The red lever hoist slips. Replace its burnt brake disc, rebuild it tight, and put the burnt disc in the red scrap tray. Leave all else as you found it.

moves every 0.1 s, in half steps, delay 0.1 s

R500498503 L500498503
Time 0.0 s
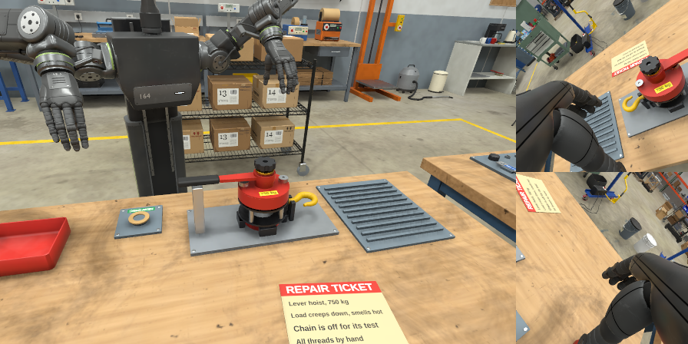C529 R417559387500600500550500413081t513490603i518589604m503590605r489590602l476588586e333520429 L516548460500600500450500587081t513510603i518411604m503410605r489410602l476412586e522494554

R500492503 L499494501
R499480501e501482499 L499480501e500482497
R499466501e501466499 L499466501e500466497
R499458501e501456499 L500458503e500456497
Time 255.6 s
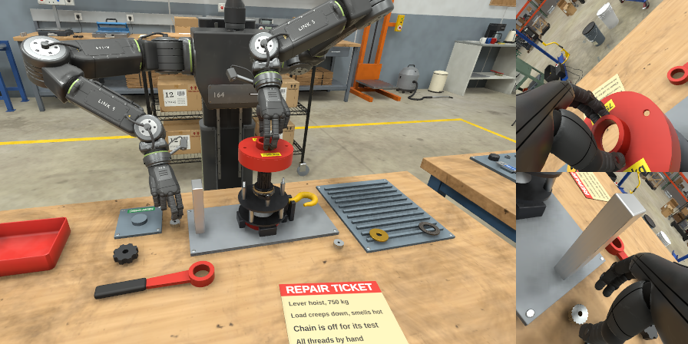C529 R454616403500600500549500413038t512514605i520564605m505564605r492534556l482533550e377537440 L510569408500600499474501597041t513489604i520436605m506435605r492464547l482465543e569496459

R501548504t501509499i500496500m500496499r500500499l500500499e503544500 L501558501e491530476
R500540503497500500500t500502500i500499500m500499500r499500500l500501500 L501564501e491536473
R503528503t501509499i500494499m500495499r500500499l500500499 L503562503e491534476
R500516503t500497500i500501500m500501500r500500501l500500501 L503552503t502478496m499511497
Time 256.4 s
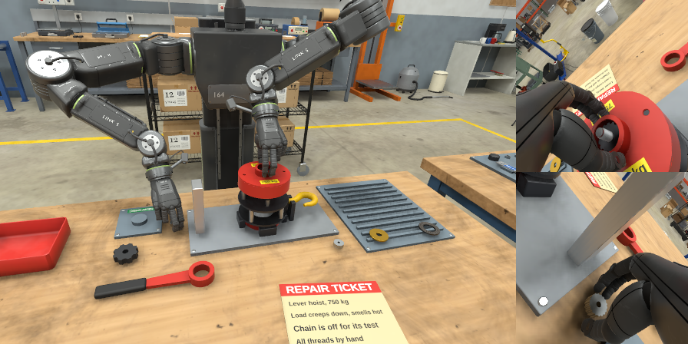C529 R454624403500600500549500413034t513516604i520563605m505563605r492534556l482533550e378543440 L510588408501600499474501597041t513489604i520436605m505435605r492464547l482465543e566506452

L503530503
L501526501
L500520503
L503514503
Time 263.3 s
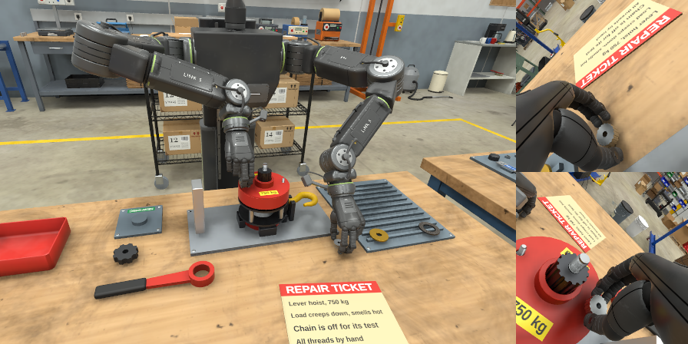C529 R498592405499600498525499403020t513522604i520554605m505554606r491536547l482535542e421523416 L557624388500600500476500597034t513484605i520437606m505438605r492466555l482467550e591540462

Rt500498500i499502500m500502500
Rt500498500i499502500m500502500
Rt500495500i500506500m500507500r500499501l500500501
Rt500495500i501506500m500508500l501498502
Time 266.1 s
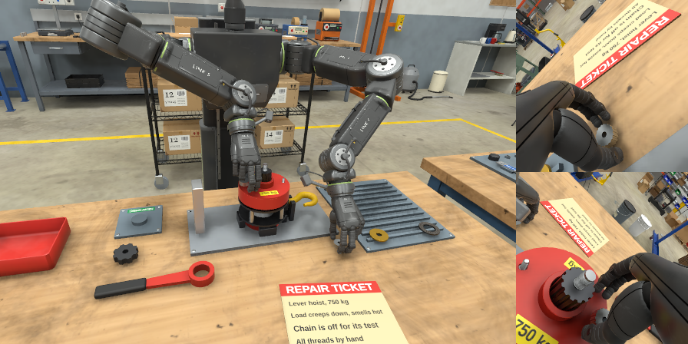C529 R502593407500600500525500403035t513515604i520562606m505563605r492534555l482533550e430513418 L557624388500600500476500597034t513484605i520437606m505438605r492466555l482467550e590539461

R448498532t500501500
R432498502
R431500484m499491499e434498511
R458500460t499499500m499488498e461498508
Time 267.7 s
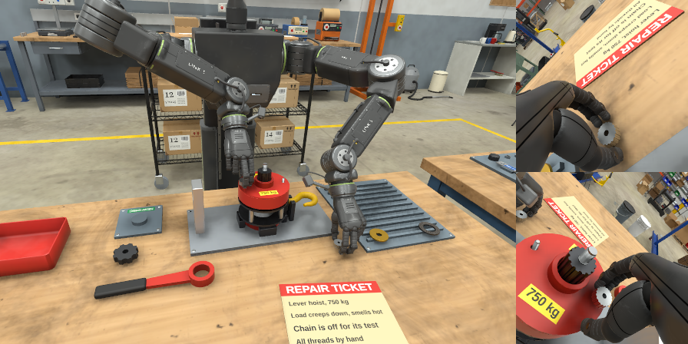C529 R494593409500600500525500403039t513517605i522571605m506566606r492534555l482533550e422512419 L557624388500600500475500597034t513484605i520437606m505438605r492466555l482467550e591539461

R493500442i498490500m499494499
R531500448m500499500
R552500471i500499500m500502500
R561498499
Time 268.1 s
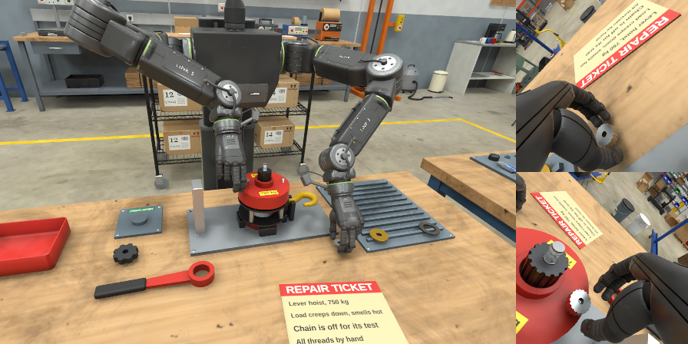C529 R496593401500600501525501403034t511514605i520561605m505561605r492534555l482533550e423513418 L556624388500600500476500597034t513484605i520437606m505438605r492466555l482467550e590539461

R554498521
R536498548t509505500e543496496
R507500567t511508500e523492501
R473498557
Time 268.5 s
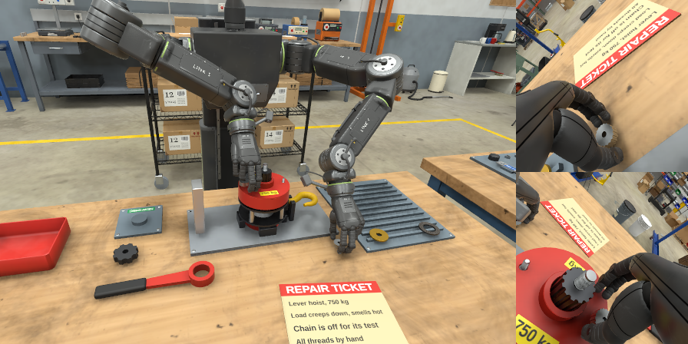C529 R502593408500600500525500403034t514516604i520562605m505563605r492534555l482533550e430512418 L557624388500600500476500597034t513484605i520437606m505438605r492466555l482467550e590539461

R446498533t500501500
R433498504
R435500488m498491499
R474500480m499488498
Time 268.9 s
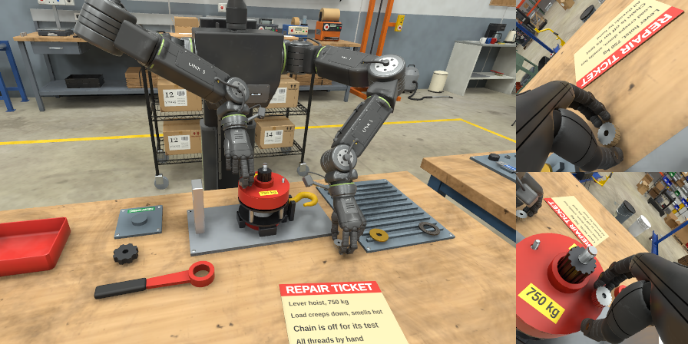C529 R495593409500600500525500403040t513516604i522571606m505566606r492534555l482533550e422512419 L557624388500600500475500597034t513484605i520437606m505438605r492466555l482467550e591539461

R519500480i497490499m500494499
R538500485i498491499m500499500e543500494
Ri499493499m500502500
Ri500497500
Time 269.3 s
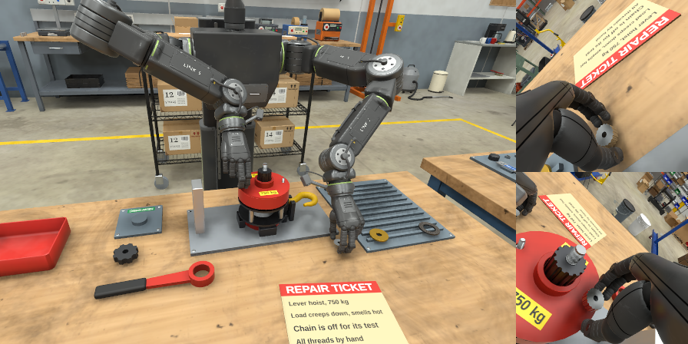C529 R497593406500600500525500403032t513516604i519560605m505561605r492534555l482533550e425512418 L556624388500600500476500597034t513484605i520437606m505438605r492466555l482467550e590539461

Ri501501500
R499498501i501503500
Ri501503500
R491498490
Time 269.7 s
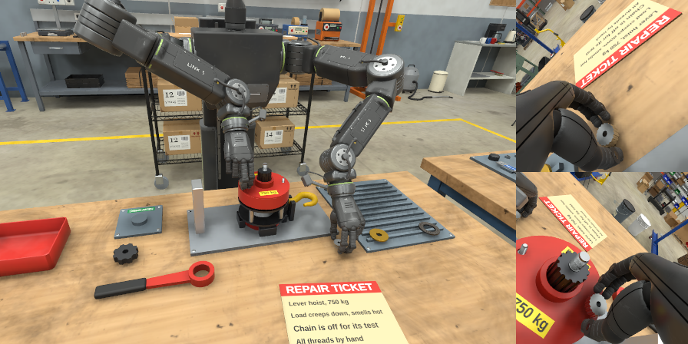C529 R498593406500600500525500403033t513516604i520562605m505563605r492534555l482533550e426512418 L556624388500600500476500597034t513484605i520437606m505438605r492466555l482467550e590539461

R476498468
R481498461
R504498472
R534500493t500501500
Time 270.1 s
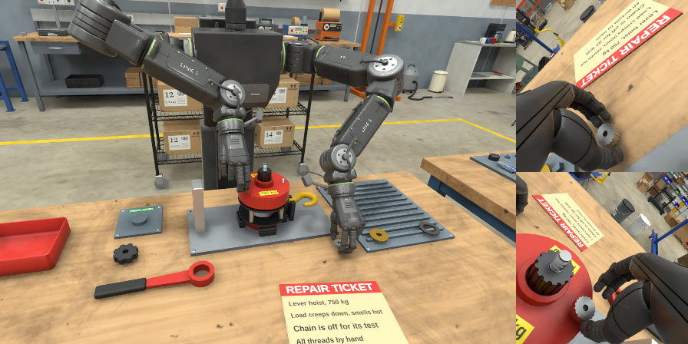C529 R495593401500600500525500403036t512514605i520562605m505563605r492534555l482533550e423512419 L556624388500600500476500597034t513484605i520437606m505438605r492466555l482467550e590539461

R553500511
R547498533t505505500e550498495
R525498561t511508501e537494499
R491500565t510511500e507492502
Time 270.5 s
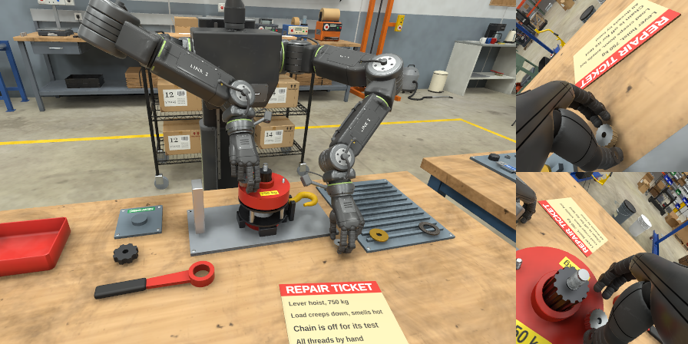C529 R502593405500600500525500403036t512514605i520563605m505563605r492534555l482533550e430512418 L556624388500600500476500597034t513484605i520437606m505438605r492466555l482467550e590539461

R457500548t503504500e471494504
R437498517t499500500
R429500494t498498500m499495500
R446500471m498489499
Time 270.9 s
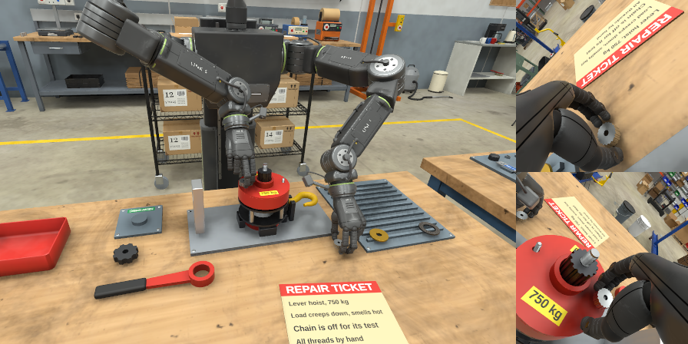C529 R496592409501600500525500403039t514517605i523570605m506568606r492534555l482533550e424511419 L557624388500600500475500597034t513484605i520437606m505438605r492466555l482467550e591539461

R477500448i497492500m499491499
R514500441i497491500m500498500e511502498
R544500460i499497500m500501500
R559500487i500500501
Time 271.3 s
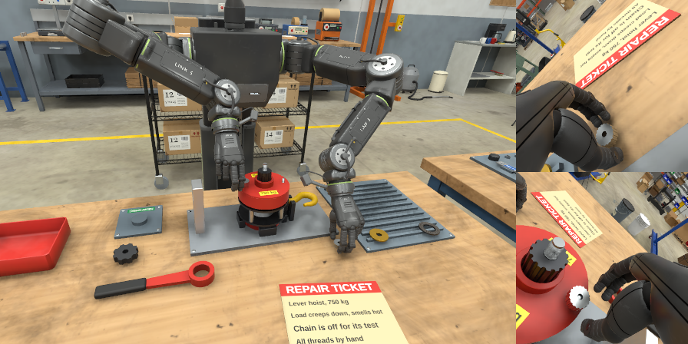C529 R494593401500600501525500403032t513516604i519561605m505561605r492534555l482533550e422512419 L556624388500600500476500597034t513484605i520437606m505438605r492466555l482467550e590539461

R560498510i501501500
R545496535
R523498561t512507501
R490500563t510509500e504494502
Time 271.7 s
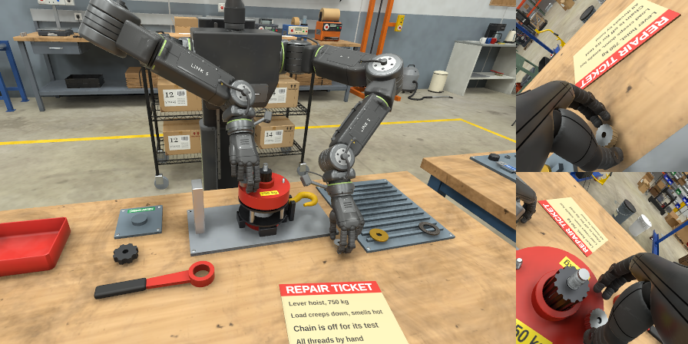C529 R502592405500600500525500403036t512514605i520562605m505562605r492534555l482533550e430512418 L556624388500600500476500597034t513484605i520437606m505438605r492466555l482467550e590539461

R458500546t502503500
R438498516t499500500
R429500494t498499500
R445500472m499489498
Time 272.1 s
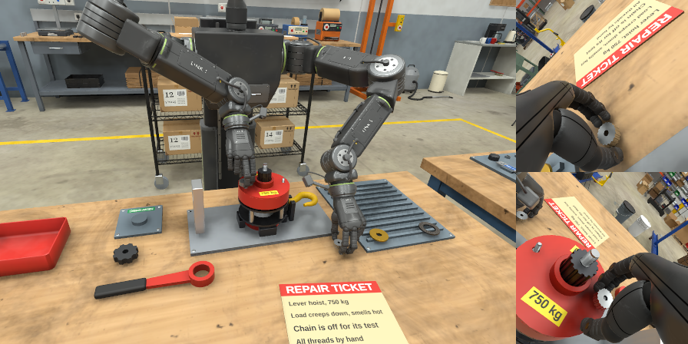C529 R496592409501600500525500403039t514517605i523569606m505568606r492534555l482533550e424511419 L557624388500600500475500597034t513484605i520437606m505438605r492466555l482467550e591539461

R477500448i497492500m500492499e476502503
R514498441i497491500m500498500e514500498
R546498458i499498500m500501500
R559500487m500502500
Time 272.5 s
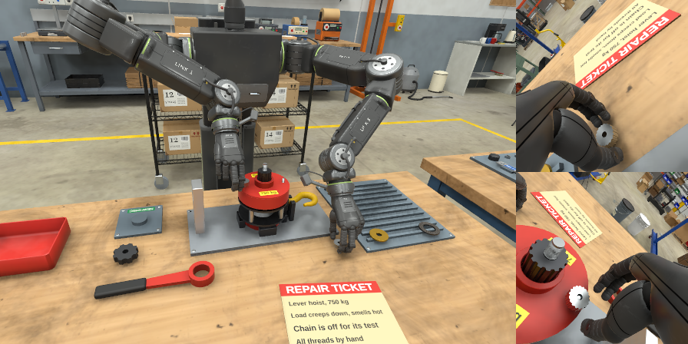C529 R494593401500600500525500403032t513516604i519561606m505561605r492534555l482533550e422511419 L556624388500600500476500597034t513484605i520437606m505438605r492466555l482467550e590539461

R559498511i501502500
R545498535
R523498561t512506501
R491498565t510509500e504494502
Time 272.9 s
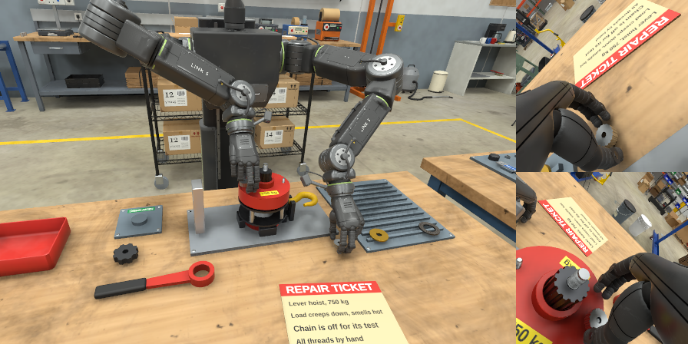C529 R502592405500600500525500403036t512514605i520563606m505563605r492534555l482533550e430512418 L556624388500600500476500597034t513484605i520437606m505438605r492466555l482467550e590539461

R458500546t502503500e473492506
R438498516t499500500e449492509
R429500494t498499500e433498510
R445500472m498489499e446502509
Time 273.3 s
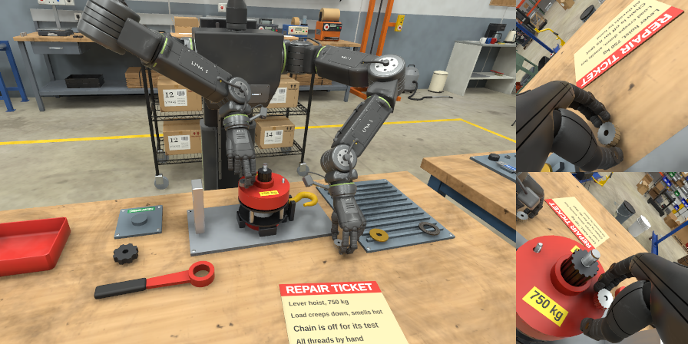C529 R495592409501600500526500403039t513516605i523571606m506567606r492534555l482533550e424511419 L557624388500600500475500597034t513484605i520437606m505438605r492466555l482467550e591539461

R474500445i497493499m499489498e473504503
R511500441i497490499m500497500e510504496
R543500458i499497500m500501500
R559500487i500501500
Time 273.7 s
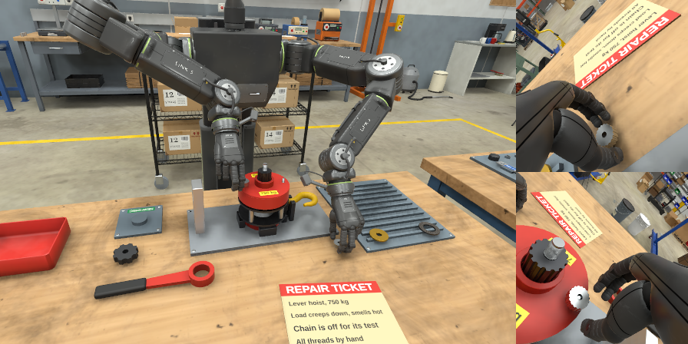C529 R495593401500600501525501403034t511515604i520561605m505562605r492534555l482533550e422511419 L556624388500600500476500597034t513484605i520437606m505438605r492466555l482467550e590539461

R560498510
R545496535i500501500
R521498562t513505501e535494500
R493498566t514507501e508494503
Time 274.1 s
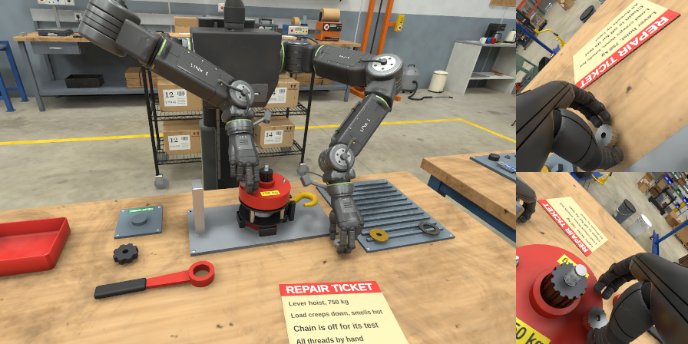C529 R502592405500600500525500403036t510514605i520563605m505563605r492534555l482533550e430512418 L556624388500600500476500597034t513484605i520437606m505438605r492466555l482467550e590539461

R461500546t505503500
R438498516t499500500
R429500494m499495499
R451502482500494500500m498489498
